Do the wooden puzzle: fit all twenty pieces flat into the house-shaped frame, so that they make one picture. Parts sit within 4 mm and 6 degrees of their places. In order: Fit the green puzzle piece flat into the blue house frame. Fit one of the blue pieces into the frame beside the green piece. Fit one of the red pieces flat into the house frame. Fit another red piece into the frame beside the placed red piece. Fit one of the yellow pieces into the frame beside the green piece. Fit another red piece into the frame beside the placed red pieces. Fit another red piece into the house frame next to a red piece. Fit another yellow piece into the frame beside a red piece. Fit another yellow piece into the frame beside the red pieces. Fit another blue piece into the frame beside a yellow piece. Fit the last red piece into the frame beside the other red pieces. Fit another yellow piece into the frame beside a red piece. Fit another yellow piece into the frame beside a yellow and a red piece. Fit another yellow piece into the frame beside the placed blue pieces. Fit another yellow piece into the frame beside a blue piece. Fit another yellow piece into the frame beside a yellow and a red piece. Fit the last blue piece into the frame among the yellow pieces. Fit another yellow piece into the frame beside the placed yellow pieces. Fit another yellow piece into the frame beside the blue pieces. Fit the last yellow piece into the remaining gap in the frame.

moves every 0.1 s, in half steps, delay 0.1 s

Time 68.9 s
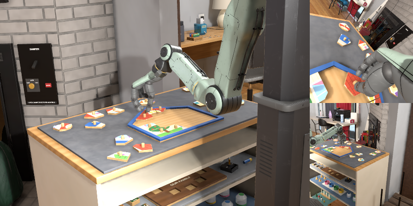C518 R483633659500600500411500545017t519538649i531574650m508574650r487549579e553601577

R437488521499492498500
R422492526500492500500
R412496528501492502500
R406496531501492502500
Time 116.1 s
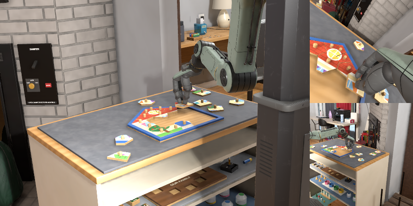C518 R526633677500600500445500583003t519544649i531566650m508565650r487549576e564581570

R504514500
hold
hold
hold
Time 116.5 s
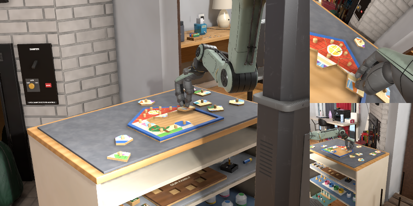C518 R528636677500600500445500583003t519544649i531566650m508565650r487549576e564581570

R500500500500502500500
R501502502
R501506502500502500500
R501508502
R498508505
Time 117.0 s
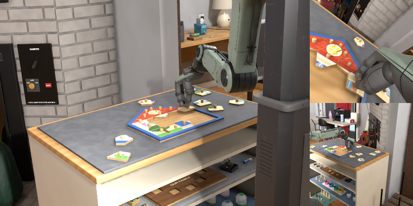C518 R528637677500600500446500584003t519544649i531566650m508565650r487549576e564581570

R497506508
R498506505
hold
R500502500
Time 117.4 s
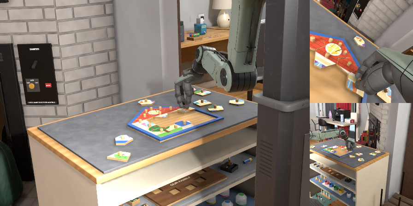C518 R527638678500600500446500584003t519543649i531566650m508564650r487549576e564581571

hold
hold
hold
Rt501502499m500499499r500500499
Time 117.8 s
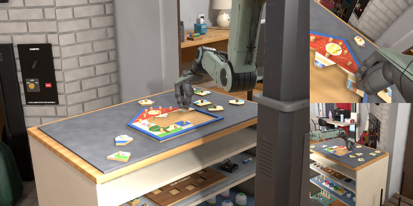C518 R527639678500600500446500584003t519543649i531566650m508564650r487549576e564581571

Rt500501500i500499500
Rt500499500i500501500m500501500r500500501
Rr500500501
Rt500499500i500501500m500502501
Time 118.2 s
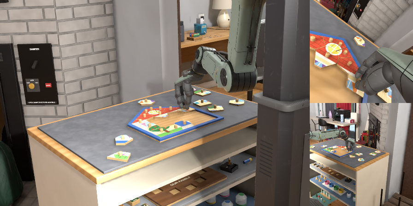C518 R527639678500600500446500584004t519542649i531566650m508564650r487549576e564581571

R500498500t500499500i500502500m500502500
Rt500497500i500504500m500504500
Rt500495500i500506500m500507500r500500501
Rt500497500r500499502
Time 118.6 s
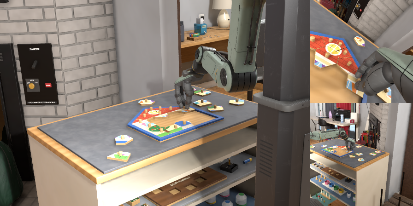C518 R527639678500600500446500584008t519541649i531569650m508567650r487549577e564581571

Rt500500499i500502500m500504500
Rt500501500r500500502
R500494500t500501500
R500488500r500500501
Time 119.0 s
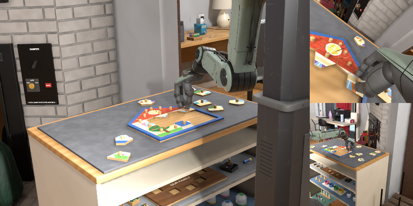C518 R527639678500600500446500584015t519539649i531573650m508573650r487548579e564581571

R500478500
R498472501t500499500i500501500m500501500
R489474509t500498500i500502500m500502500
R475480522500498500500
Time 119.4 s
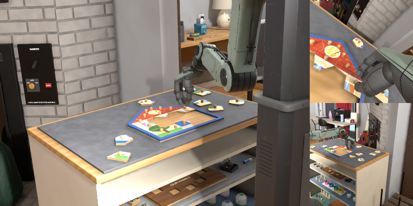C518 R527634678500600500446500584015t519539649i531573650m508573650r487548580e564581571

R458486534500496500500
R446490546500496500500
R437496554500496500500
R429498558500496500500
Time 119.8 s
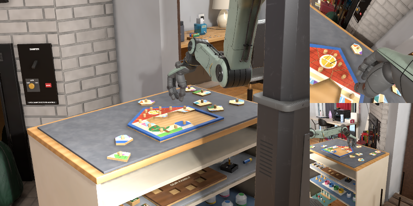C518 R519631685500600500444500583019t519537649i531575650m508575650r487548580e560578579

R428498559500496500500
R430498560501496502500
R431504557503494501500
R434512553503494501500
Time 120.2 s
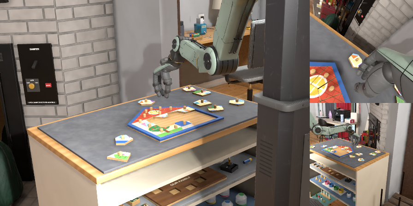C518 R503631698500600499442501581019t519537649i531575650m508575650r487548580e552571595

R441512550
R446510546501498502500
R455510537503496501500
R468512527
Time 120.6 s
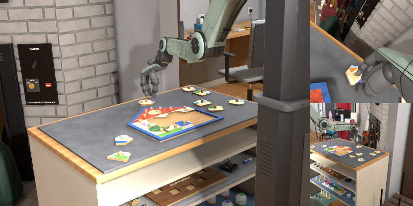C518 R490633709500600499439501579019t519537649i531575650m508575650r487548580e543560610

R481512517
R492506508
R500502500500500500500
R502500499
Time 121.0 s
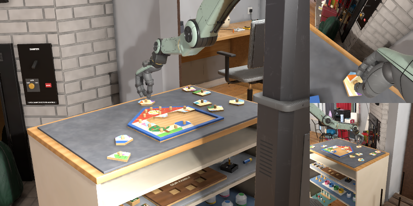C518 R485635713500600500438500578019t519537649i531575650m508575650r487548580e539552617

hold
hold
R500512500
R500522500t500503500i500497500m500498500
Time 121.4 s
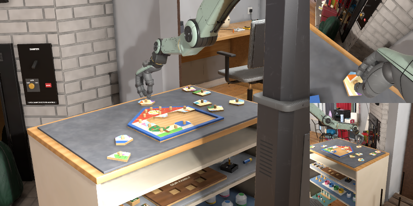C518 R485635713500600500438500578019t519537649i531575650m508575650r487548580e539552617

R500522500t500506500i500494500m500495500
R500516500i500494500m500495500
R500510500t500506500i500494500m500494500
Rt500505500i500494500m500494500
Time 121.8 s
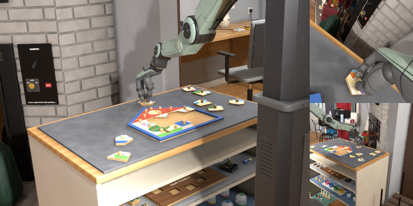C518 R485640713500600500438500578008t519542649i531569650m508570650r487548580e538550619

Rt500505500i500493500m500494500
R500500500t500500499i500498499m500497499
Rt501504499i499498499m500499499r500500499
Rr500500498
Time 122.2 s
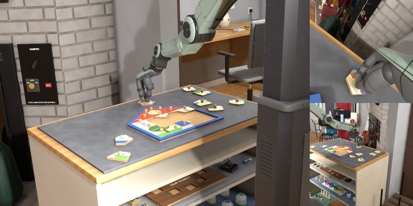C518 R485640713500600500438500578003t519544649i531565651m508566650r487548580e538549620

R500496500r500500497
R500490500
R500482500
R500474500
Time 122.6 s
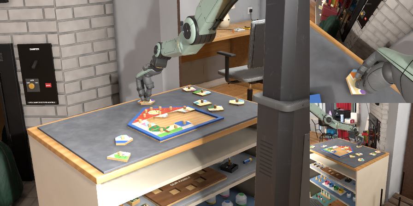C518 R485639713500600500438500578002t519545649i531566651m508567650r487548577e538550619

R502464499t500503499r500501499
R502458499
R500470500
hold
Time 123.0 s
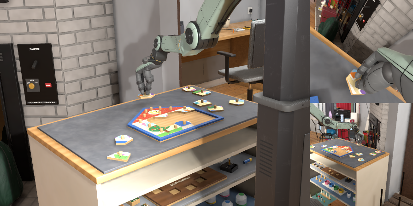C518 R485631713500600500438500578002t519545649i531566651m508567650r487549576e540554616

R500500500
hold
R500500500
hold
R500500500e498482505
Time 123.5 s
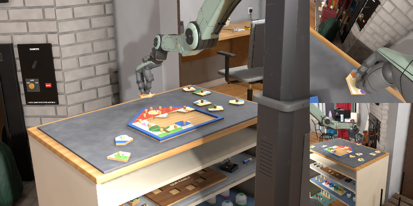C518 R485631713500600500438500578002t519545649i531566651m508567650r487549576e540554615

Re497466508
Re496458511
Re497458512
Re495456513
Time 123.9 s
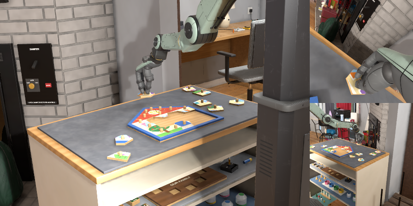C518 R485631713500600500438500578002t519545649i531566651m508567650r487549576e539548617

Re495460513
R500498500e496470511
Re498486505
hold
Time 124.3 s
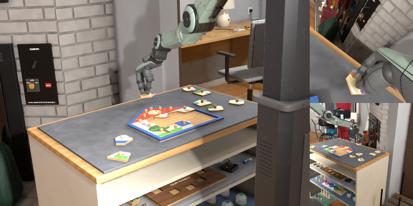C518 R485631713500600500438500578002t519545649i531566651m508567650r487549576e538539620

hold
hold
R502502495501506502500
R504502489501512502500
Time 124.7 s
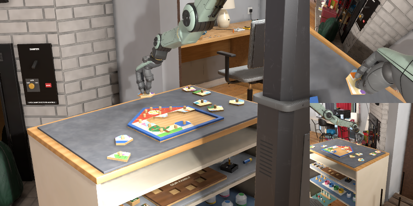C518 R485630714500600500438500578002t519545649i531566651m508567650r487549576e538539620

R506500484500520500500
R510498483500528500500
R513500479500532500500
R514500478500534500500
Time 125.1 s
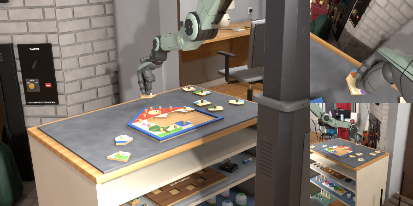C518 R486631711499600500450499587002t519545649i531566651m508567650r487549576e540547612

R516500477500536500500
R514500476500538500500
R514500476499538498500
R514500476499536498500
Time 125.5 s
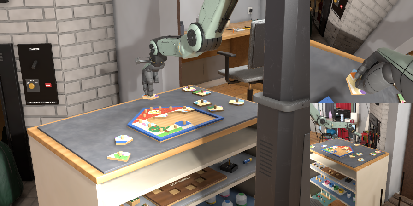C518 R490631706499600500476499597002t519545649i531566651m508567650r487549576e541554602

R514500476500536500500
R514502476500536500500
R513500479499536498500
R514500478499536498500
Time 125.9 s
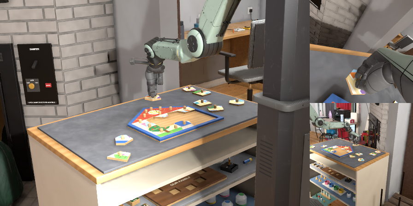C518 R493631700499600501504499600002t519545649i531566651m508567650r487549576e540557597

R514500476499536498500
R514502476499536498500
R514500476500536500500
R514500476498536501500
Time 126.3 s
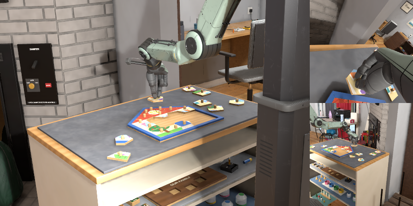C518 R496631695500600501532499595002t519545649i531566651m508567650r487549576e538558594

R514500478497536499500
R514500478499536498500
R514500478499536498500
R514500476498536501500
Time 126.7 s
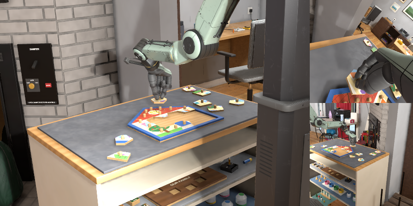C518 R500631690499600501557500582002t519545649i531566651m508567650r487549576e536558594

R514500476498536501500
R514500476499536498500
R514500478499536498500
R514500478497536499500
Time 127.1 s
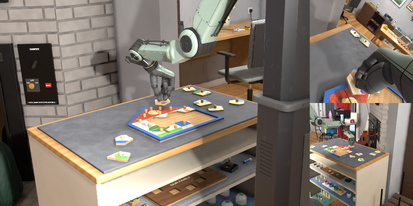C518 R503631685499600501578500563002t519545649i531566651m508567650r487549576e533556595

R514500478498536501500
R514500478500536500500
R514500478499536498500
R514500476497536499500
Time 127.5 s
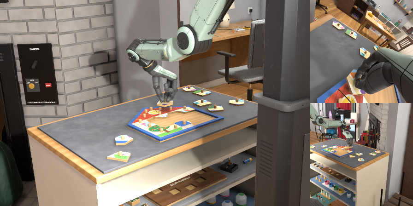C518 R506631680499600501592500539002t519545649i531566651m508567650r487549576e531554597

R515498476498536501500
R514498478498536501500
R516500477499536498500
R516500477499536498500
